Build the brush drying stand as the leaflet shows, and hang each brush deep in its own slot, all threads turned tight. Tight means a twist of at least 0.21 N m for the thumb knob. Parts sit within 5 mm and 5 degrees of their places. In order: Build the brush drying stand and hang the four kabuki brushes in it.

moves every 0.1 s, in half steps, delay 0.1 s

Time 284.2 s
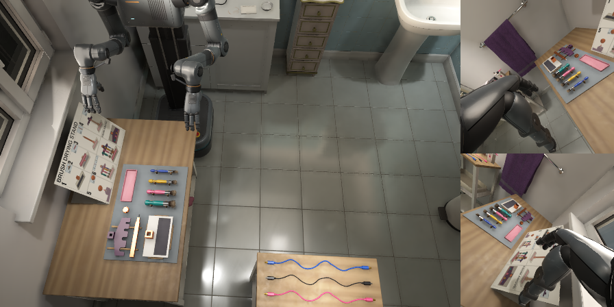C565 R347821473500600501493501400096t517487622i529606624m506607625r482607621e358821569 L453823450500600499507501600096t517513622i529394623m506393625r482393621e483818549

hold
B500500502
B499500507
B499500515
B499500524
B498500532
R503500499 L504500500 B497500538
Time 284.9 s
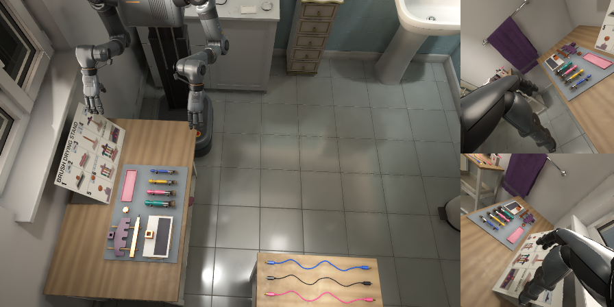C565 R351821471500600501497501400096t517487622i529606624m506607625r482607621e359821567 L458823452500600499503501600096t517513622i529394623m506393625r482393621e485818552

B497500544
B496500550
B496500556
R502498501 B496500561
B495500566
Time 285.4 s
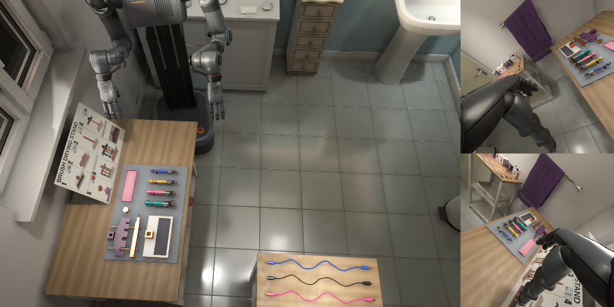C565 R372821464500600501515501401096t517487622i529606624m506607625r482607621e362821560 L481823465500600499485501599096t517513622i529394623m506393625r482393621e489818567

L502500501 B494500570
B495500574
B495500578
R500500500 B494500581
B494500582
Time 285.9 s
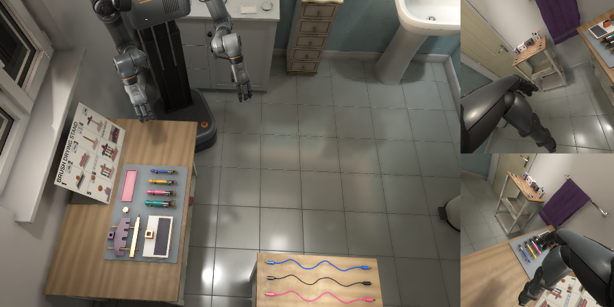C565 R405820461499600501541501409096t517487622i529606624m506607625r482607621e370821551 L510823491500600499459501591096t517513622i529394623m506393625r482393621e490818592

R500500500 B494500583
B494499585
B494499585
B494500584
B494500581
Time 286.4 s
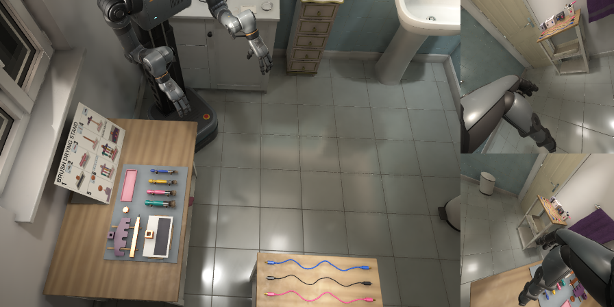C565 R443821468499600500567501426096t517487622i529606624m506607625r482607621e381821543 L533823530500600499433501574096t517513622i529394623m506393625r482393621e483818619

B494500579
B494500577
B494500573
B495500569
B495500564
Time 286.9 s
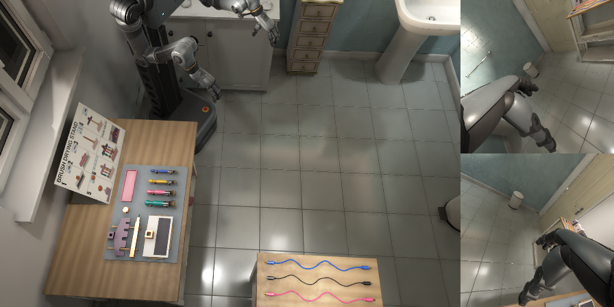C565 R472821484499600500584501446096t517487622i529606623m506607625r482607621e394821539 L542823567500600499415501553096t517513622i529394623m506393625r482393621e468818642

B496500559
B496500553
R498500499 B497500546
L499500497 B497500539
B497500533
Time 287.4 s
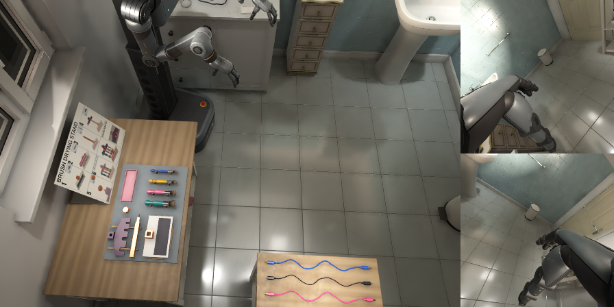C565 R492820503499600500594501467096t517487622i529606624m506607625r482607621e403821539 L542823600500600499406501533096t517513622i529394623m506393625r482393621e454818655

R499500497 B498500526
B499500518
B499500510
R499500497 L502500497
hold
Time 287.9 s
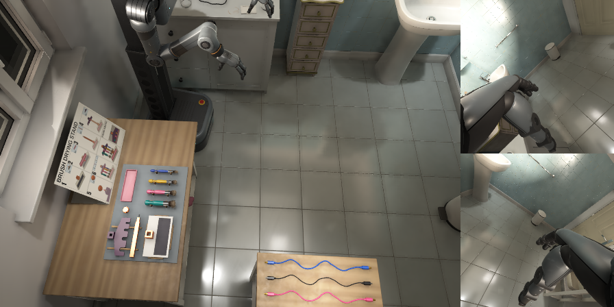C565 R500820513499600500597501477096t517487622i529606624m506607625r482607621e407821540 L539823614501600499403501523096t517513622i529394623m506393625r482393621e447818660

hold
hold
hold
hold
B501500499
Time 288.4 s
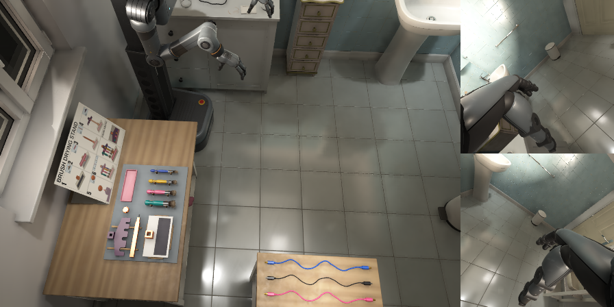C565 R500820512499600500597501477096t517487622i529606624m506607625r482607621e407821539 L539823614501600499403501523096t517513622i529394623m506393625r482393621e447818660

B505500497
B510500493
B516500489
B521500485
B526500482
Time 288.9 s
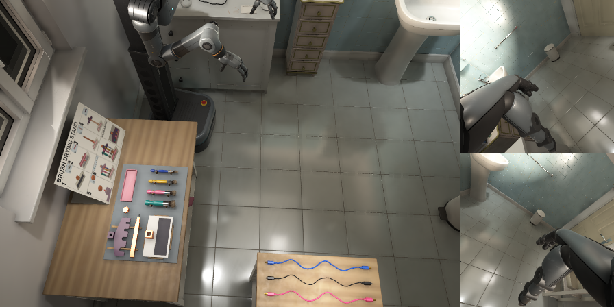C565 R503820509499600500597501475096t517487622i529606624m506607625r482607621e410821539 L544823610501600499403501525096t517513622i529394623m506393625r482393621e452818658

B530499478
L501500498 B535499475
R499500497 B540499473
B544499472
L504502498 B547498469
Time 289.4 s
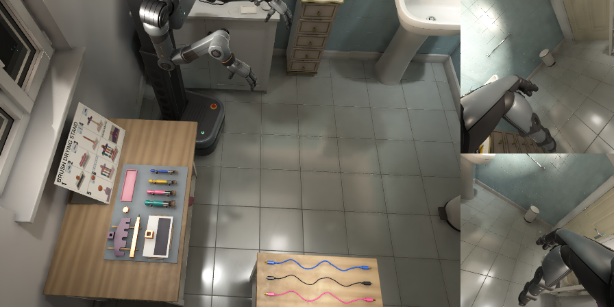C565 R513820496499600500594501467096t517487622i529606624m506607625r482607621e422821533 L564823592501600499406501533096t517513622i529394623m506393625r482393621e474818649

B551498466
B555498464
B559498463
B561498461
B564497459
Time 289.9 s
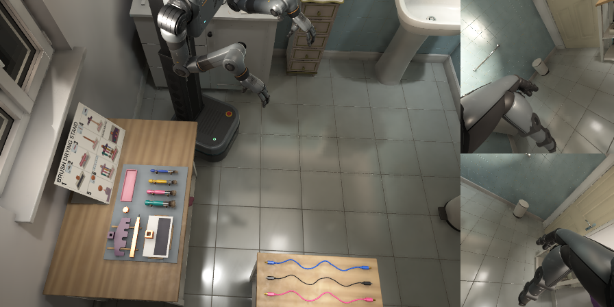C565 R528820473499600500589501454096t517487622i529606624m506607625r482607621e442821523 L591823562500600499411501546096t517513622i529394623m506393625r482393621e509818631

B567497457
L499500497 B569497456
B570497456
B571497454
B573496454
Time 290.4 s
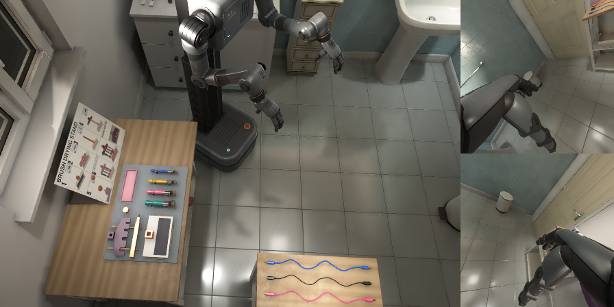C565 R541820442499600500580501440096t517487622i529606624m506607625r482607621e465821506 L619823518500600499420501560096t517513622i529394623m506393625r482393621e549818601

B573496453
B573496454
B574497455
B573497455
B573496454
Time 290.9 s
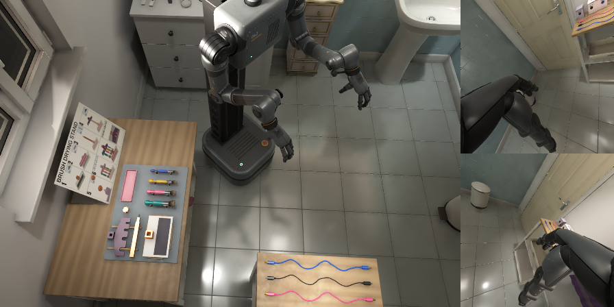C565 R550820406499600500567501426096t517487622i529606623m506607625r482607621e487821483 L640823467500600499432501574096t517513622i529394623m506393625r482393621e587818561

B571496453
B570497456
B568497459
B566497458
B563497459
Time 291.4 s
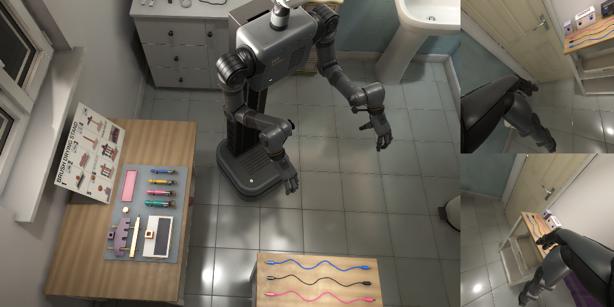C565 R552820371499600501553501415096t517487622i529606623m506607625r482607621e503821458 L651823415500600499446501584096t517513622i529394623m506393625r482393621e615818517

B560497462
B557497465
B554498467
B550498470
B546498472
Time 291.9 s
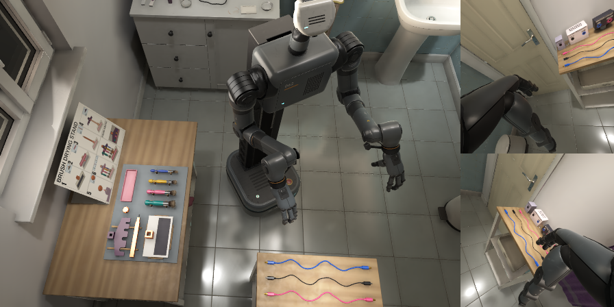C565 R549820342499600501541501409096t517487622i529606623m506607625r482607621e513821435 L653823372500600499459500591096t517513622i529394623m506393625r482393621e633818476

B542498474
B538499478
B533499481
B528499484
R501498503 L501498505 B523499487
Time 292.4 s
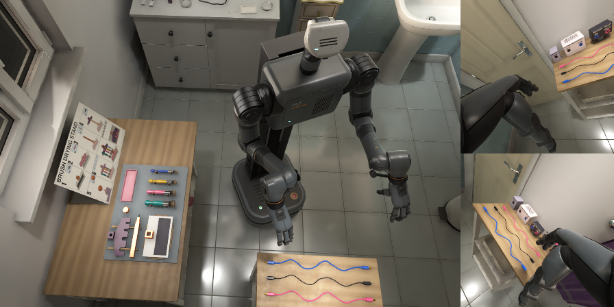C565 R544821323499600501531501405096t517487622i529606623m506607625r482607621e518821418 L651823342500600499469500595096t517513622i529394623m506393625r482393621e641818447

B519499492
B514499494
B508499496
hold
hold
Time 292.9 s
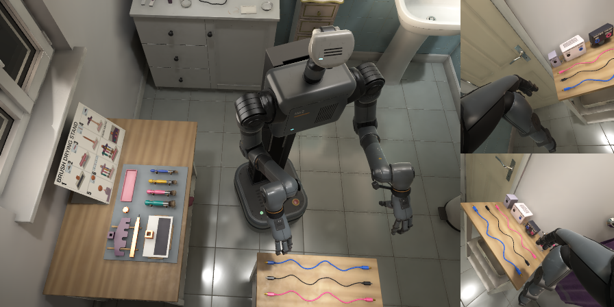C565 R543821316499600501529501404096t517487622i529606623m506607625r482607621e520821410 L651824332500600500471500596096t517513622i529394623m506393625r482393621e644818435

hold
hold
hold
hold
hold
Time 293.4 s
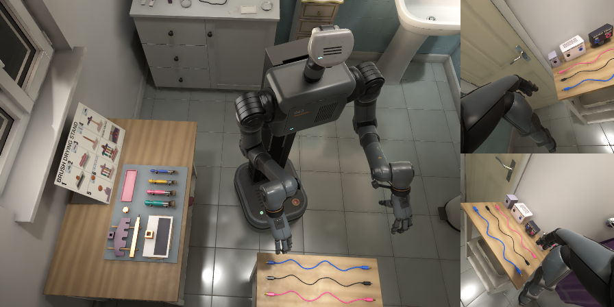C565 R543820317499600501528501404096t517487622i529606623m506607625r482607621e520821410 L651823333500600499471501596096t517513622i529394623m506393625r482393621e644818436

hold
hold
hold
B500500500
B501500497
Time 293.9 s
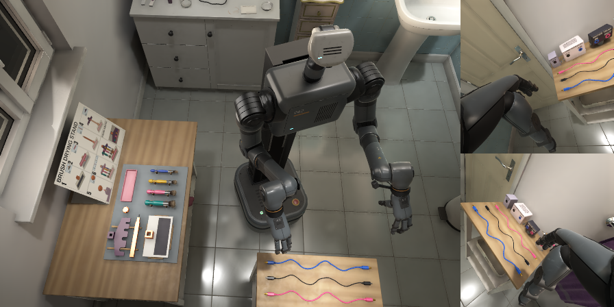C565 R542820317499600501528501404096t517487622i529606623m506607625r482607621e520821411 L650823333500600499471501596096t517513622i529394623m506393625r482393621e644818435

B502500492
B503500486
B505500480
L498500499 B506500474
B507500469
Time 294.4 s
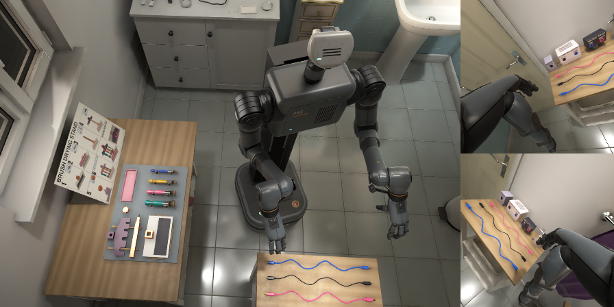C565 R536820316499600501523501403096t517487622i529606623m506607625r482607621e519821411 L645823327500600499477501597096t517513622i529394623m506393625r482393621e644818431

R498500499 B509500464
R497500501 L498500499 B511500458
B511500453
B512499448
B513499443
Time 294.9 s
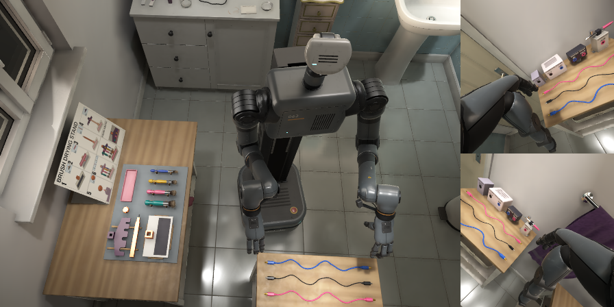C565 R520820317500600501509501400096t517487622i529606623m506607625r482607621e516821413 L629823311500600499490501600096t517513622i529394623m506393625r482393621e643818413

B514499439
B515499436
L498500499 B516499432
B517499428
R497500501 B518499425
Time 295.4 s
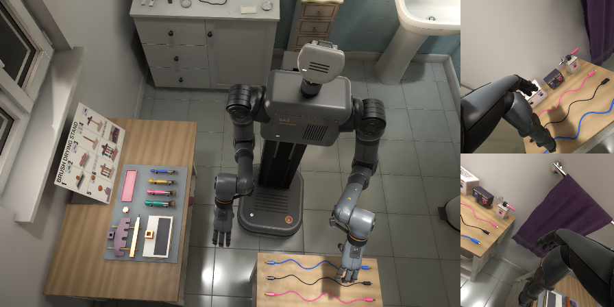C565 R492820323500600501485501401096t517487622i529606623m506607625r482607621e512821417 L597823291499600499515501599096t517513622i529394623m506393625r482393621e635818387

B518499422
B518498421
B519498419
L499498502 B520498418
B519498418
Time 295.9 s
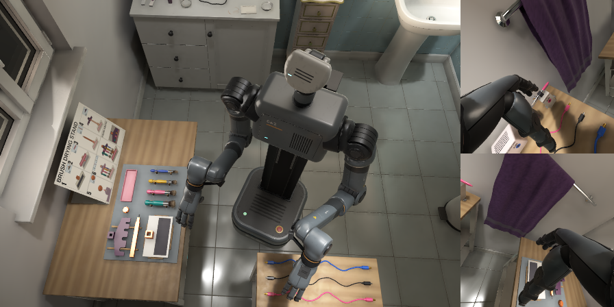C565 R458820342500600501453501412096t517487622i529606623m506607625r482607621e509821424 L546823277499600500547501588096t517513622i529394623m506393625r482393621e617818357

B519498417
B519498417
B519498418
B519498420
B519498420
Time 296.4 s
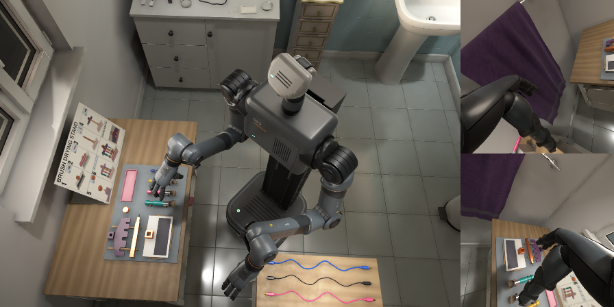C565 R434820369500600501427501431096t517487622i529606623m506607625r482607621e507821431 L497823280499600500572501569096t517513622i529394623m506393625r482393621e589818334

B518498423
B517498424
B516498427
B516498430
B515498435
